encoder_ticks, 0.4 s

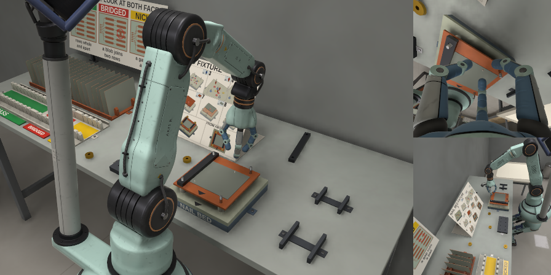R joints 0 8 111 3 59 87, 368 12 127, -15 4 -99, 3 -100 -5, 41, tips 0 -29 147, 25 14 146, -24 14 146. Torso joints 179. Base. Camera -471 -532 853, 65 51 -56, 60 -80 -4
2046,2136,3314,2082,2719,3034,41,0,-29,147,25,14,146,-24,14,146,179,0,0,2048

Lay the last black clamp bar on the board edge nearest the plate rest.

2065,2201,3227,2077,2726,3009,47,0,-31,146,27,16,146,-27,15,146,179,0,0,2048
